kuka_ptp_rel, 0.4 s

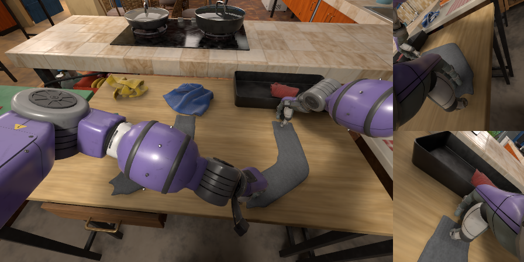R joints 100 48 -97 66 -115 38 -141, 650 -335 819, -3 1 -100, 100 -9 -3, 30, tips 15 25 125, 21 69 125, 4 70 125, -13 70 122. L joints 102 13 -112 114 30 -51 64, 347 -141 819, 2 -4 -100, -48 88 -4, 30, tips 15 -24 124, 21 -69 125, 4 -70 125, -13 -70 122. Torso joints 426. Base. Head 0 49. Camera 167 0 1305, 66 0 -75, 0 -100 0

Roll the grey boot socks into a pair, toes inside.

R: PTP_REL {A1 -0.73, A2 -0.48, A3 -0.07, A4 -0.94, A5 -0.03, A6 -0.82, A7 -0.11}
R: GRIP(29.8)
L: PTP_REL {A1 -0.83, A2 -0.37, A3 -0.24, A4 -1.23, A5 -0.54, A6 0.57, A7 -0.23}
L: GRIP(29.9)
